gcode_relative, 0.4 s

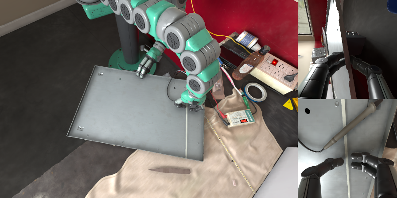R 862 -62 771, 7 1 -100, 56 83 5, 14, tips 0 -16 130, 12 15 130, -12 15 130. L 608 -173 769, 37 -80 -47, -20 42 -89, 1, tips 0 10 144, 12 -8 146, -12 -8 146. Camera 978 -338 1395, -34 20 -92, 46 89 2

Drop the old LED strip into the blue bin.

T1 G91 G1 X0.0 Y0.0 Z-1.8 A0.0 B0.0 C0.0 S14.4
T2 G91 G1 X0.0 Y0.0 Z0.0 A0.0 B0.0 C0.0 S0.0
T2 M100 (index) 0.0 -1.1 1.0
T2 M100 (middle) 0.0 -1.2 0.2
